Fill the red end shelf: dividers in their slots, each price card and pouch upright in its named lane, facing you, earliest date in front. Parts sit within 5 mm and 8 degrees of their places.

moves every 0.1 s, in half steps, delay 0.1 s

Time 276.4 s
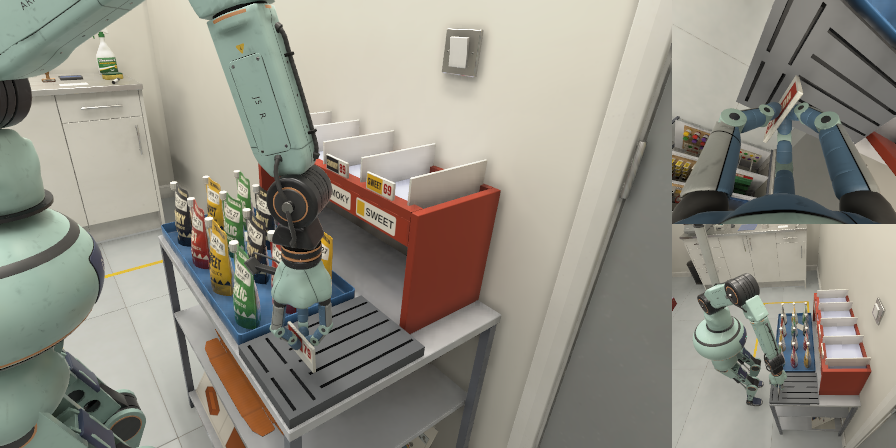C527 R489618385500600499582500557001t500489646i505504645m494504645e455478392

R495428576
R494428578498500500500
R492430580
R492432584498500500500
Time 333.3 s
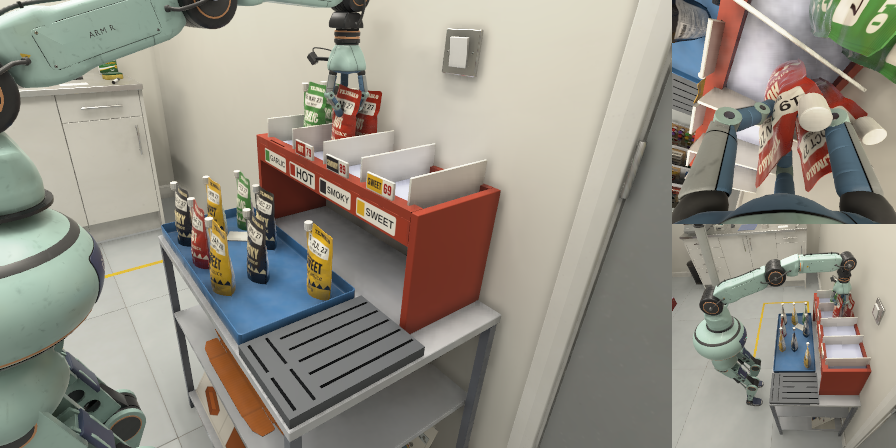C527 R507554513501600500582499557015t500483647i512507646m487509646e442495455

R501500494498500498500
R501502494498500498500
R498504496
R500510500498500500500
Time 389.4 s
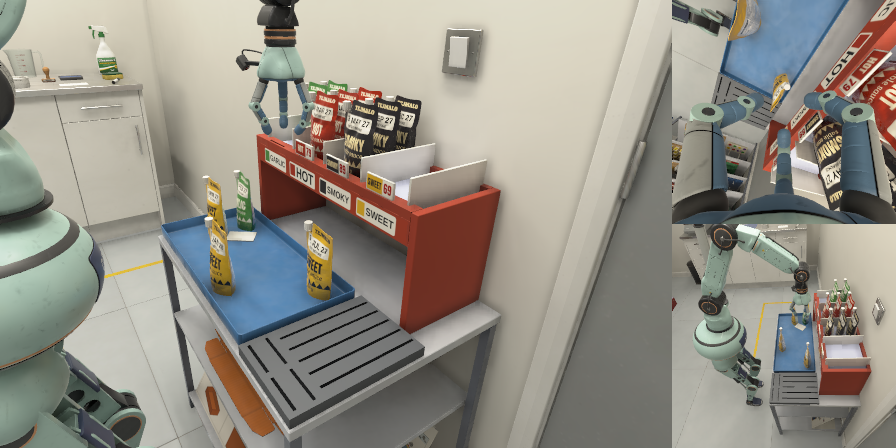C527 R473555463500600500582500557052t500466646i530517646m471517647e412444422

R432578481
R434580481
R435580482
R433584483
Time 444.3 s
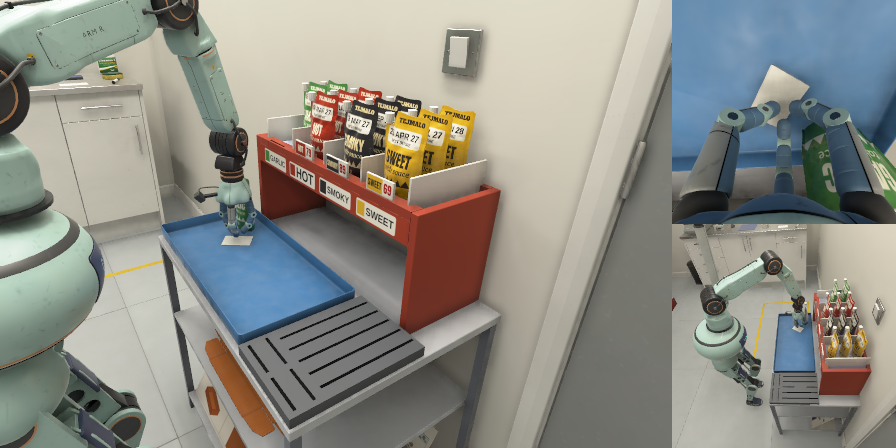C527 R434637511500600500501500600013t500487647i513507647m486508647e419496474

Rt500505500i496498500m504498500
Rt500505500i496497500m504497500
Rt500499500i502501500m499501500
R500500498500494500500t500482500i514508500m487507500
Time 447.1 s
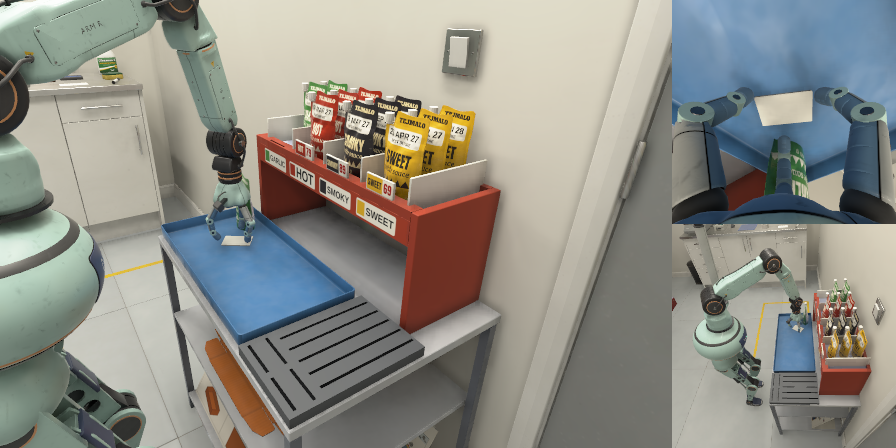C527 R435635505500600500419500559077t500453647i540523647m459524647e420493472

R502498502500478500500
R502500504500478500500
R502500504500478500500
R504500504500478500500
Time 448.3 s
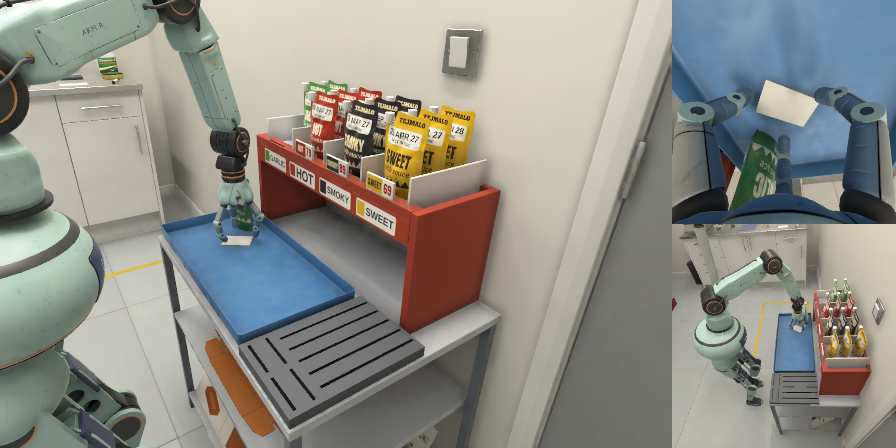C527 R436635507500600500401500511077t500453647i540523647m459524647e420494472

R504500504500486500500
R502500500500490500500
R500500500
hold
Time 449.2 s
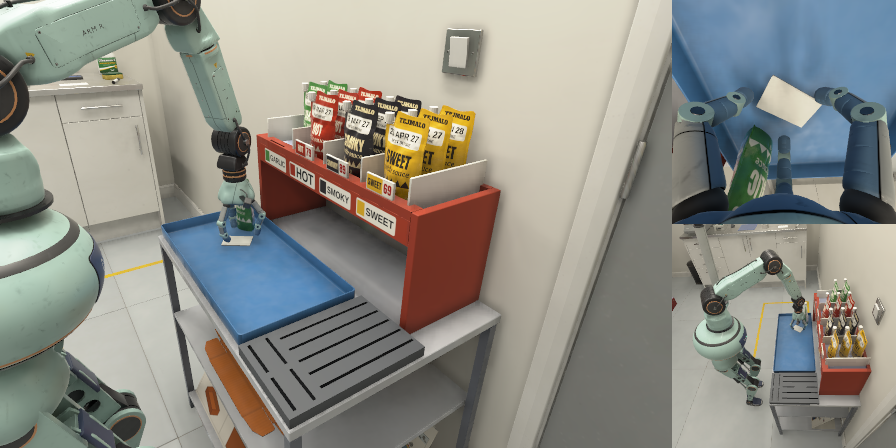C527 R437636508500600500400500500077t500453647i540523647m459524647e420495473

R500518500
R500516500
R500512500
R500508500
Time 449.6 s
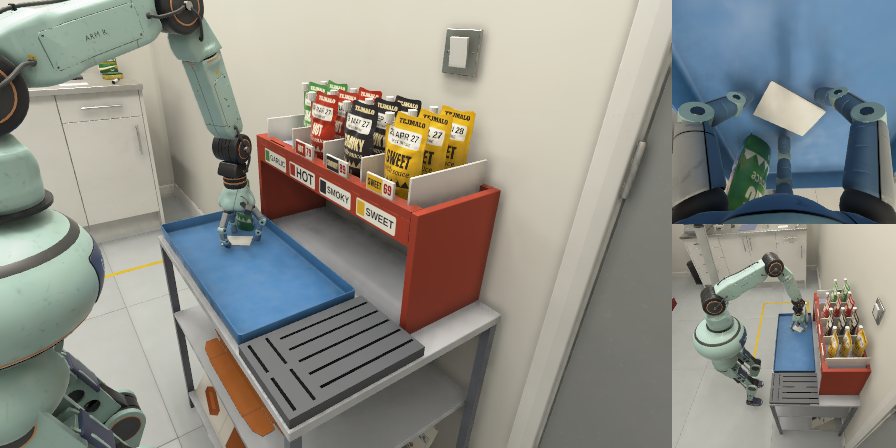C527 R437640508500600500400500499077t500453647i540523647m459524647e421499474

hold
hold
Rt500511500i490494500m510494500
Rt500504500i496498500m504497500
Rt500506499i492495499m508495499
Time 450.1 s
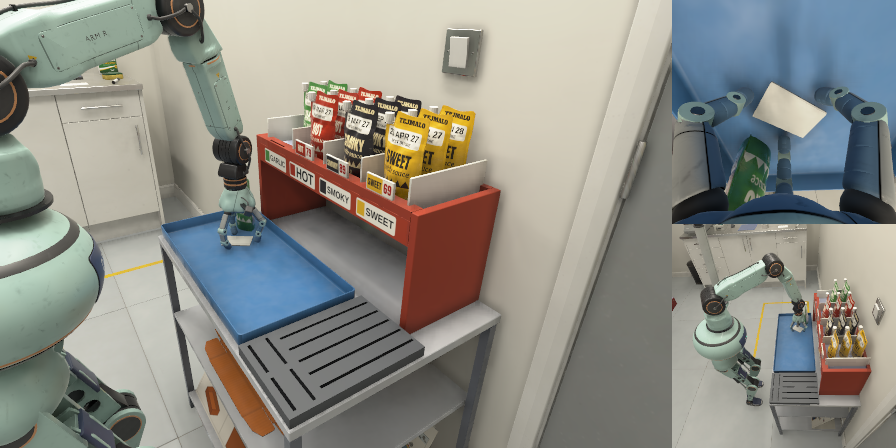C527 R437641508500600500400500499076t500455647i540523647m460523647e421499474

Rt500507498i491495498m509495498
hold
hold
Rt500505500i495497500m505497500
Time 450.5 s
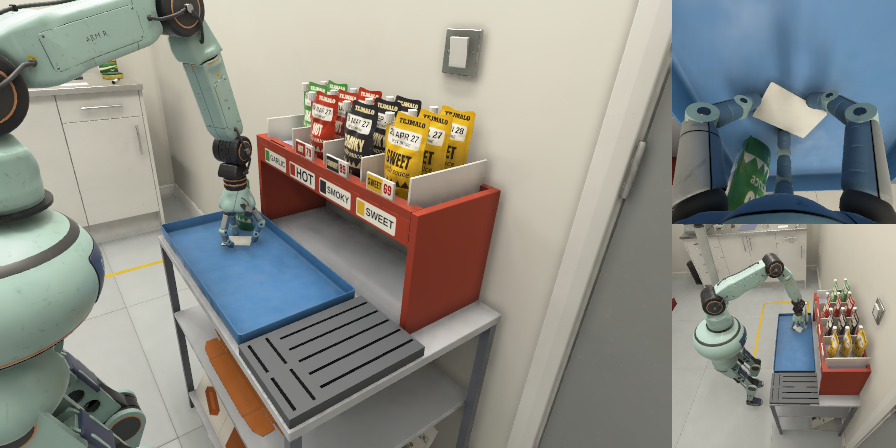C527 R437641508500600500400500499055t500464646i531518645m470518645e421499474

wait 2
Rt500506499i494497499m506497499
hold
R498502498t500504499i496498499m504498499
R498500498t500502500i498499500m502499500
R498498498i499500500m501500500
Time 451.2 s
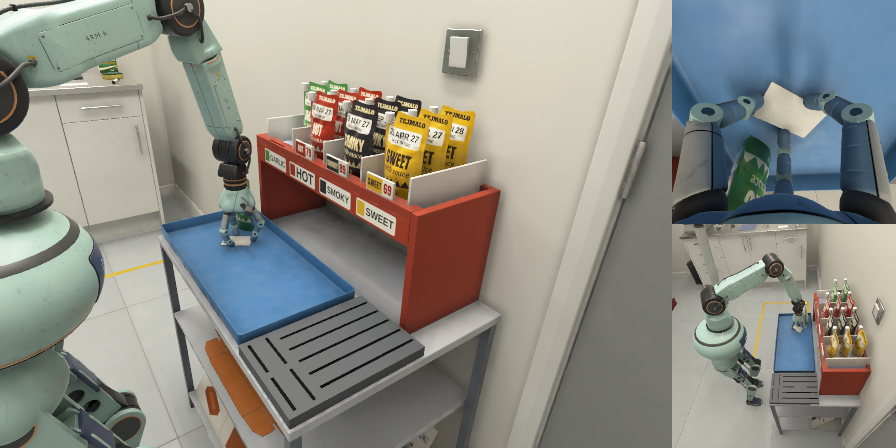C527 R437641507500600500400500499051t500466646i529516646m471517646e421499474

R500494500t500501500
R500492500
R500488500t500499500i500501500m500501500
R500484498t500498501i502501501m498501501
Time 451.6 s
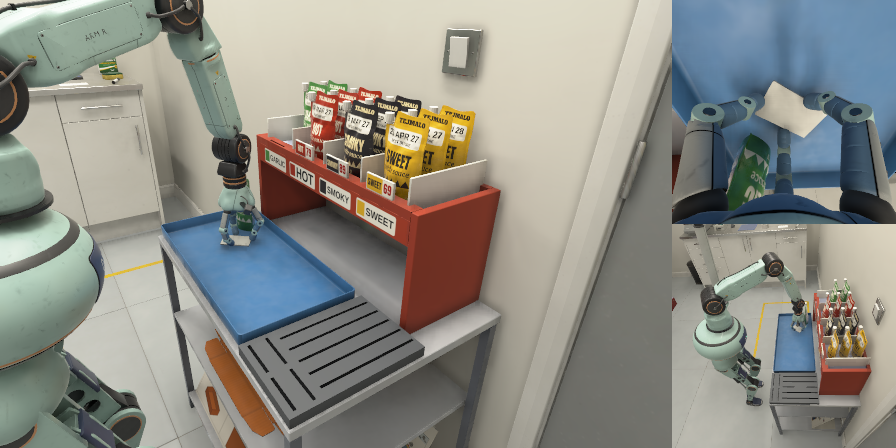C527 R436639507500600500400500499051t500467646i529517646m471517646e421498474

R498482498i502502501
R498482496t500499500
R498482496i501500500
R500486496
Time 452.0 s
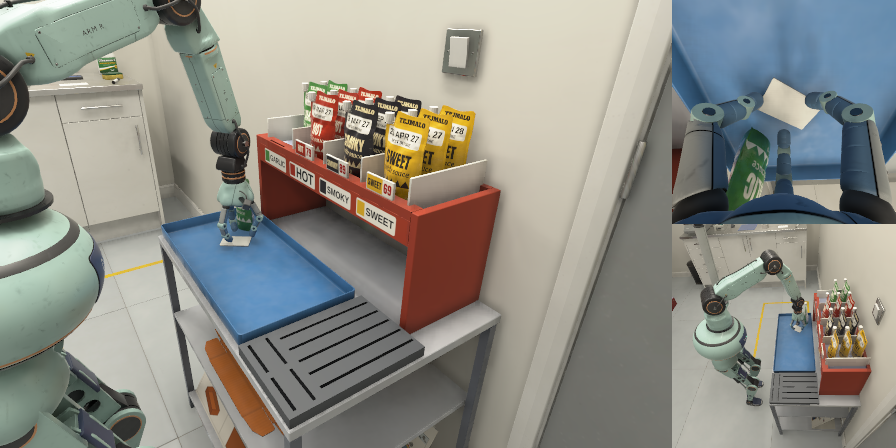C527 R436635507500600500400500499055t500465647i531518647m469518647e420495472

R500492498
R500498500
hold
hold
hold
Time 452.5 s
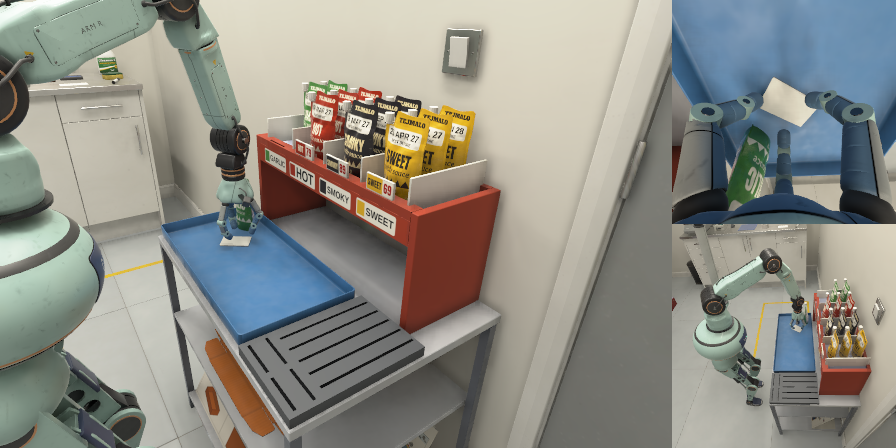C527 R436634506500600500400500499055t500465646i531518647m469518647e420493472

R506508503t500490500i508505500m492505500
R512516503
R512520503
R508520503
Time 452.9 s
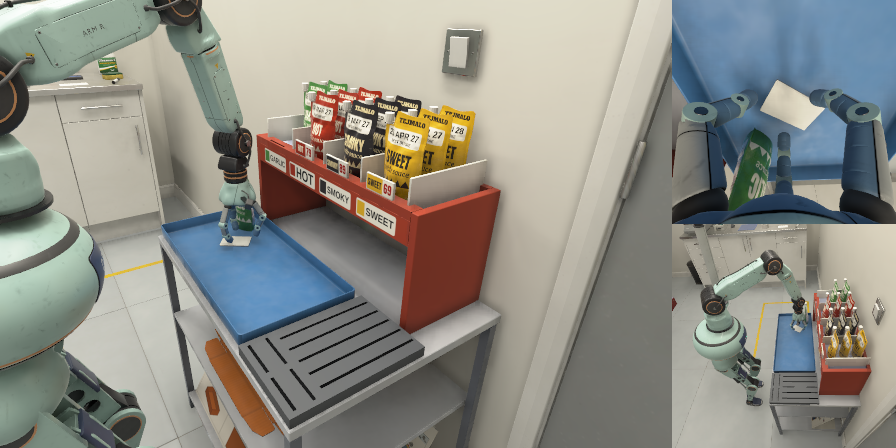C527 R438636507500600500400500499069t500457647i537521647m463521647e421495472

R504520502
R500518500
R500514500
R500512500
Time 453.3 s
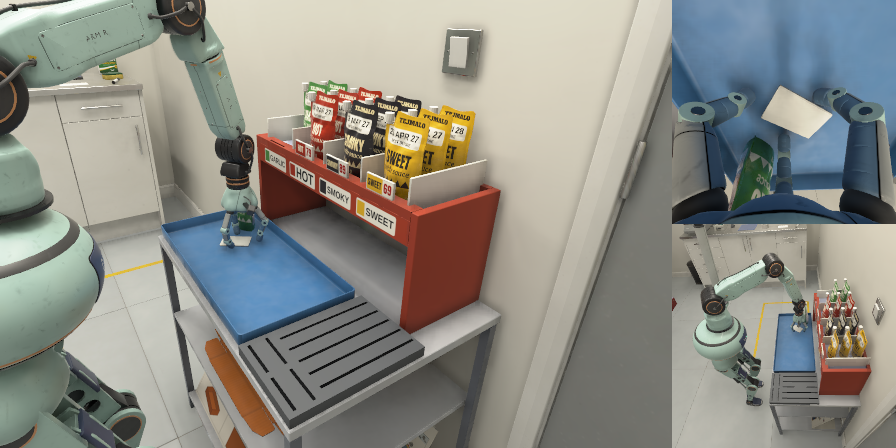C527 R438640507500600500400500499073t500455646i539522647m461522647e422499473

hold
Rm499500500
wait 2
Rt500505500i496498500m504497500
hold
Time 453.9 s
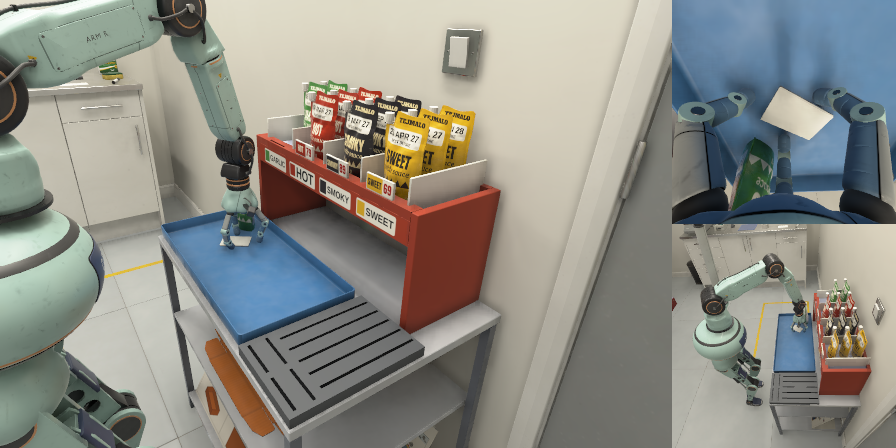C527 R438641507499600500400499499073t500455646i539522646m461522646e422499473

Rt500505500
Rt500505500i496498500m504498500
Ri496498500m504498500
Ri496498500m504498500
Ri496498500m504498500
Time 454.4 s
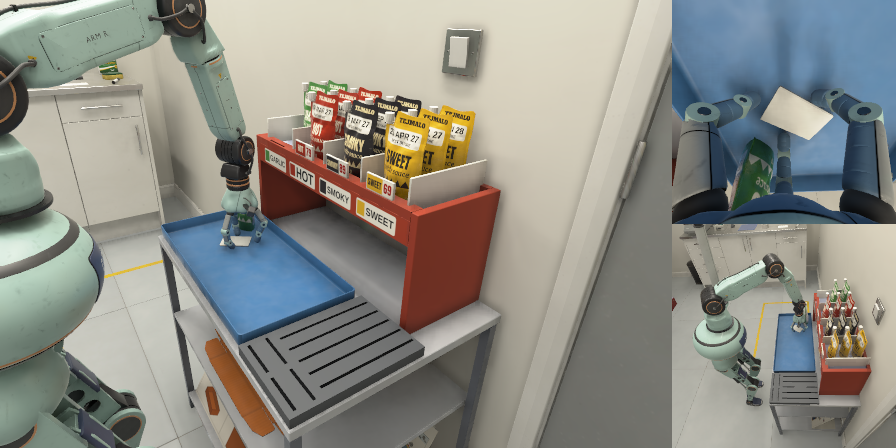C527 R438641507500600500400500499064t500462647i536521646m464521646e422499473

Ri496498500m504498500
Rt500502500i498499500m502499500
Rt500504499i496498499m504498499
hold
Ri496498500m504498500
Rt500502500m503498500
hold
Rt500497501i500500501m500500501
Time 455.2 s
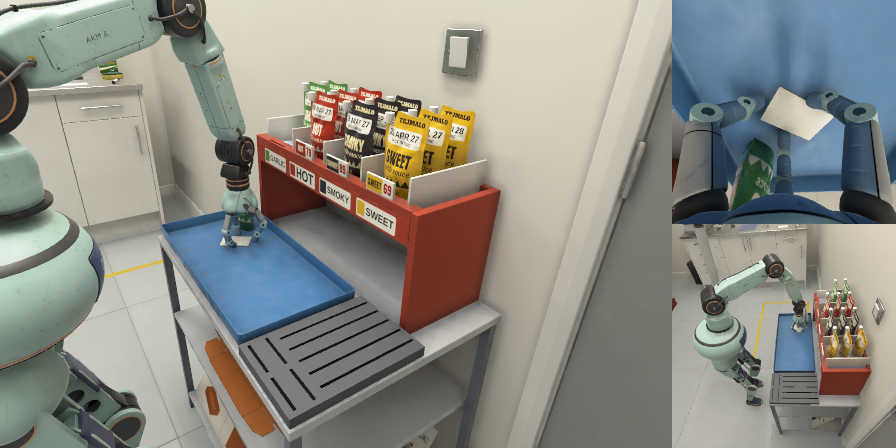C527 R438641507500600500400500499054t500467646i531518646m469518646e422500473

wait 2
R500502500i500500501
R500500500t500498500m499501501
R500498500t500499500
R500494498
R500492500
R500490500
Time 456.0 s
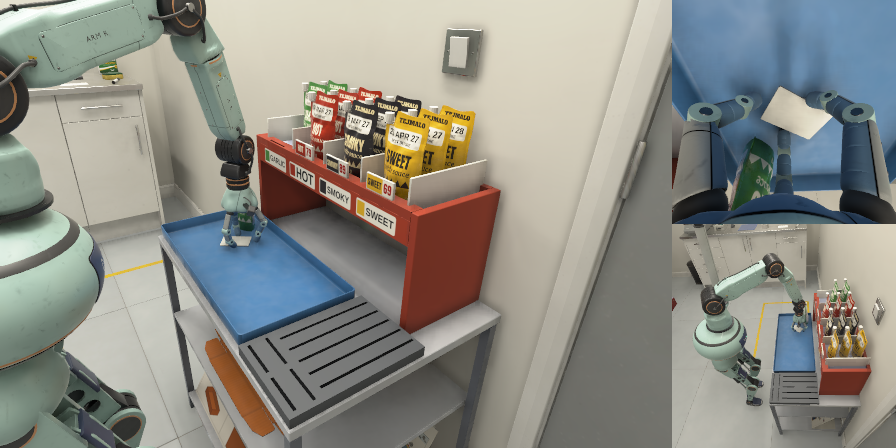C527 R438640507500600500400500499057t500463646i532518647m468519647e422499473

R500488500
R500486500
hold
hold
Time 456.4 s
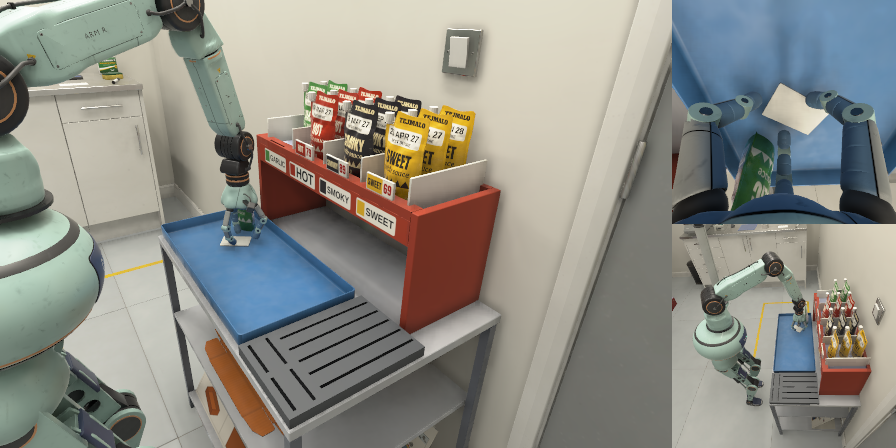C527 R438638507500600500400500499057t500463646i532518647m468519647e422497473

hold
R500500500
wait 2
Rt500494500i506503499m495503499
hold
Ri505503500
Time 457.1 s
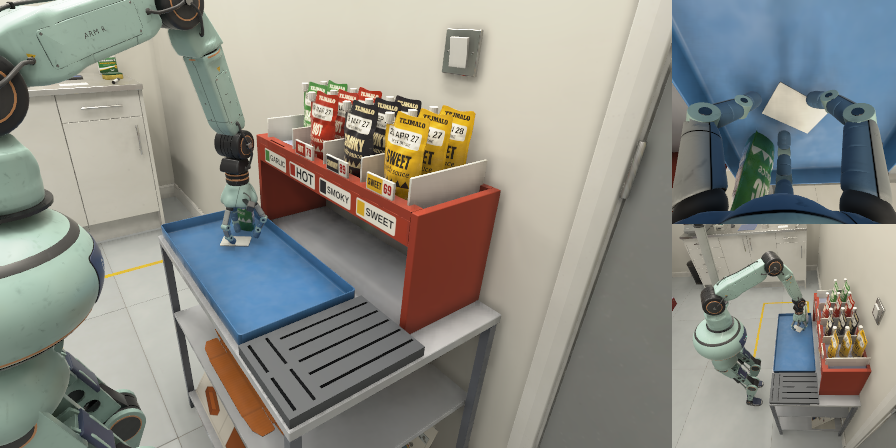C527 R438637507500600500400500499062t500461647i534519647m466520647e422496472

Rm498501500
hold
hold
R500504500
R500510500
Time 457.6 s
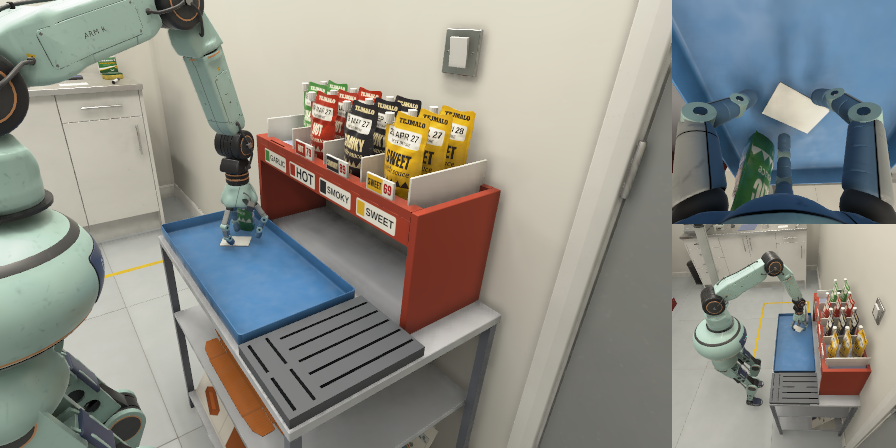C527 R438637507500600500400500499069t500458646i537521647m463521646e422496472

R500512500
R500512500
R500510500
R500510500
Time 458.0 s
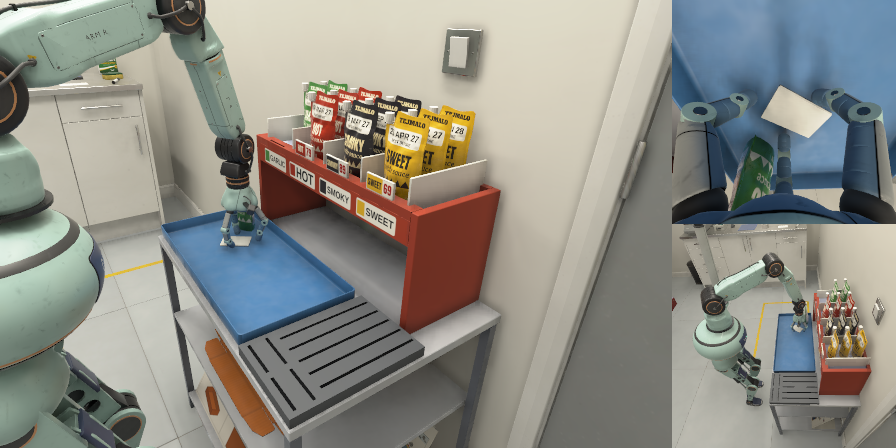C527 R438640507500600500400500499069t500457646i537521647m463521646e422498473

R500508500
hold
hold
Rt500510500i491495500m509495500
Rt500503499i495497499m504497499
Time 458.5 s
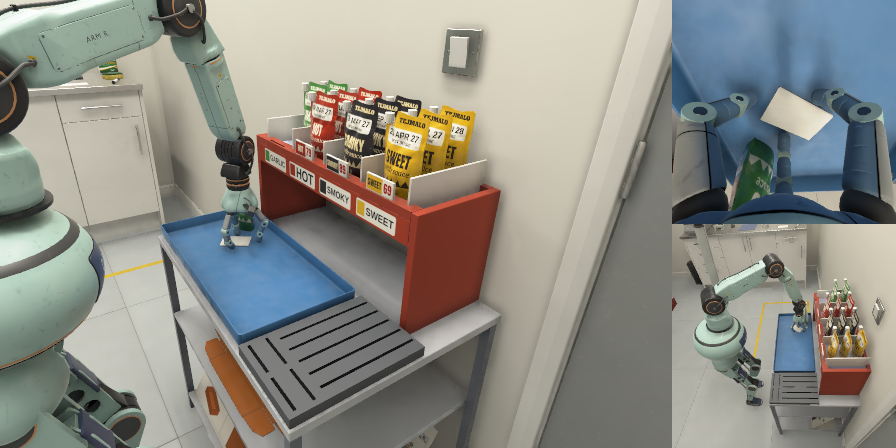C527 R438641507500600500400500499069t500458646i537521647m463521646e422499473

R500504500t500506499i491495499m508495499
Rt500505499i492495498m508496498
Ri493496499m507496499
Rt500505500i494497499
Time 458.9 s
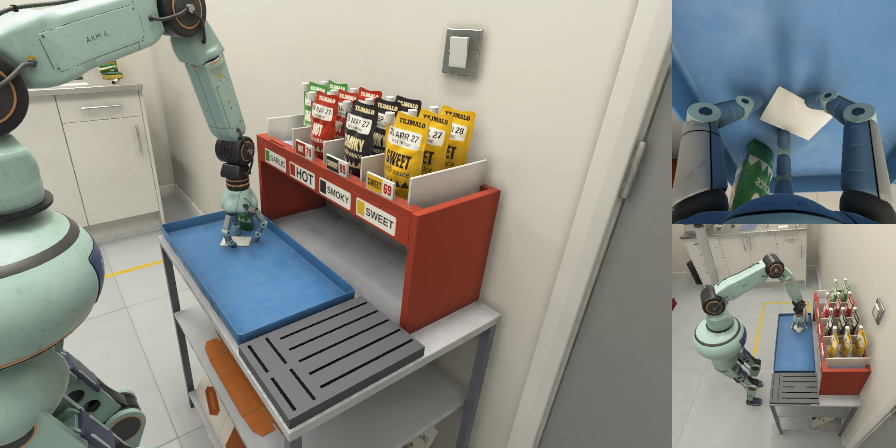C527 R438641507500600500400500499053t500466646i530517646m470517645e422500473

Rm505497499
Ri494498499
Rt500503500i493497499m507497499
hold
Ri493497499
Rt500502499i492498499m508498499
hold
Rt500501500i494498499m507498499
Ri494499499m506499499
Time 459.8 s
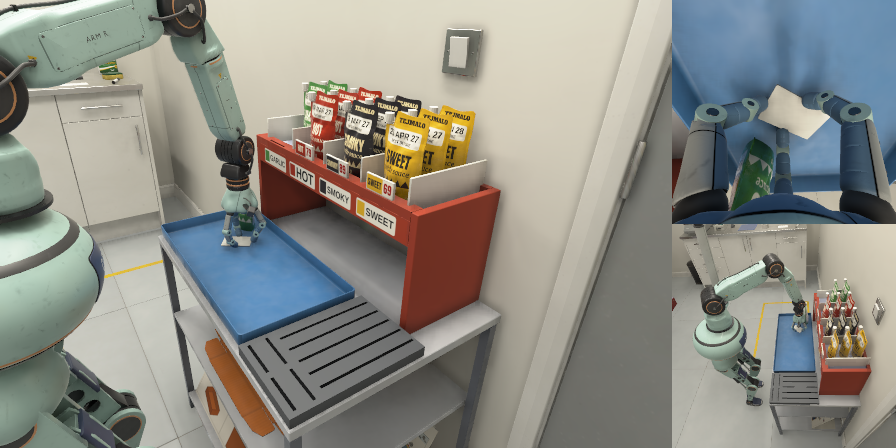C527 R438641507500600500400500499047t500471646i529515646m471515646e422499473

Rt500499500i495499499m505499499
Rt500499500i496500499m504500499
R500500500t500498501i497501500m503501500
R500494500i497500500m503500500
R500488500t500501500i494499499m506499499
R500484500t500498500i499501500m501501500
R500486498
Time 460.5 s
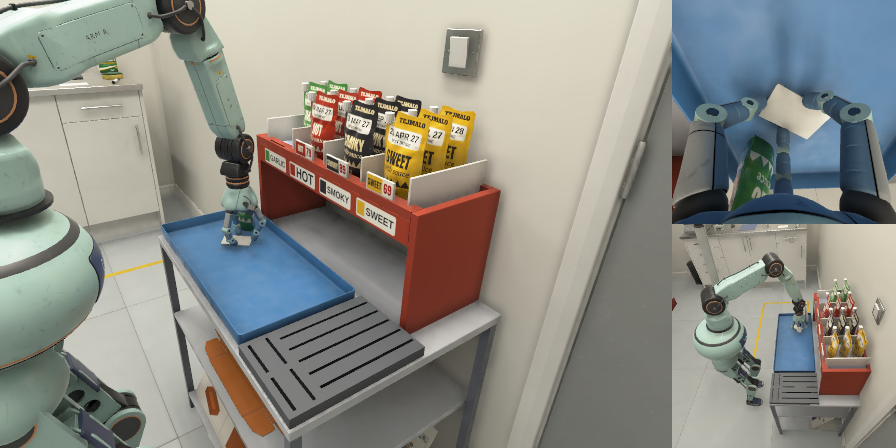C527 R438639507500600500400500499048t500470646i529515646m471515647e422498473

hold
Ri498501500m502501500
hold
Rm502501500
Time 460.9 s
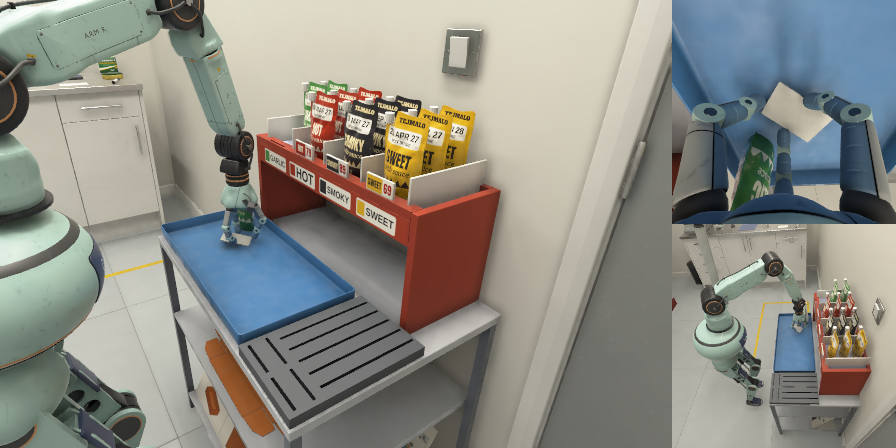C527 R438638507500600500400500499050t500468646i529517647m471517647e422497472

Ri498500500
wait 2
Rt500501500i497498499m503498499
Rt500505499i492495498m508495498
hold
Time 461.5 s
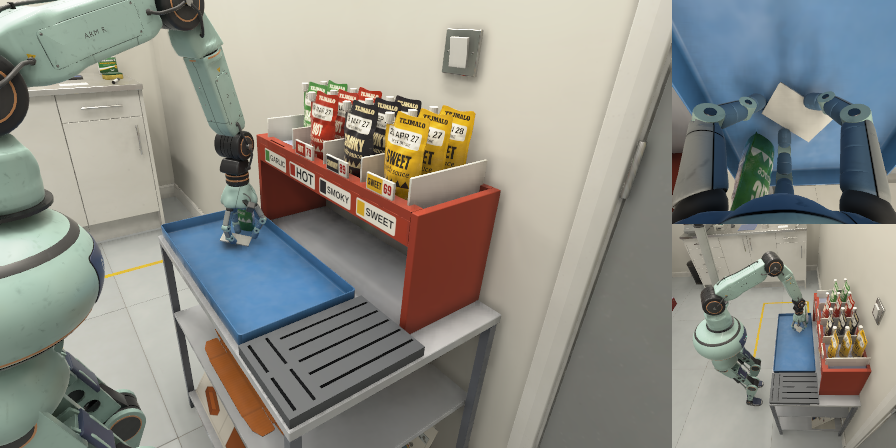C527 R438638507500600500400500499050t500468646i529517647m471517647e422497473

Rt500504499i492496498
Rm508497497
hold
hold
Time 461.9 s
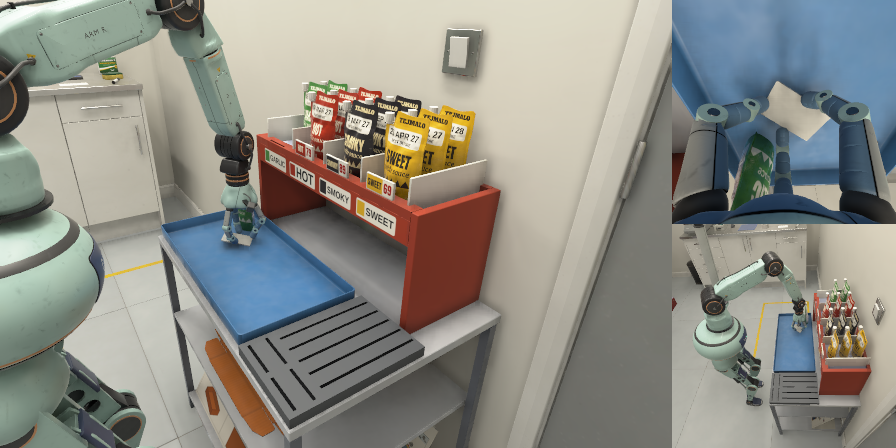C527 R438638507500600500400500499045t500472645i529514647m471514647e422497473

Rm508499498
hold
hold
R500494500
R498486500
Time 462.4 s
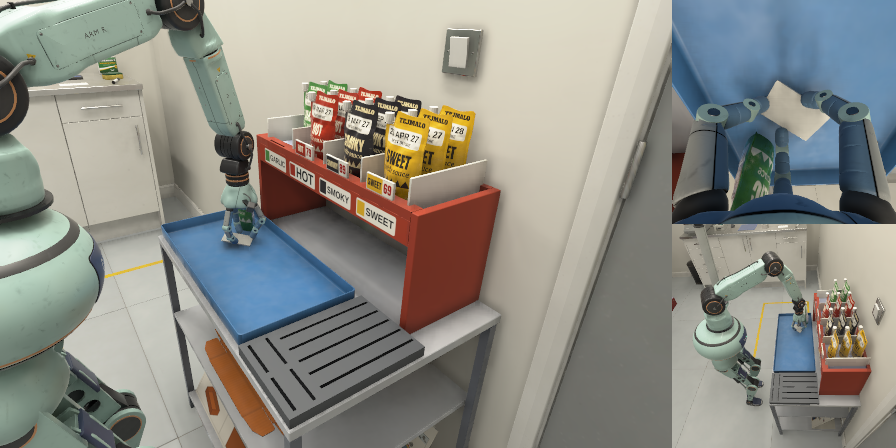C527 R438638507500600500400500499045t500472645i529513647m471513646e422497473

R498482496
R499480490
R497480486
R497482486
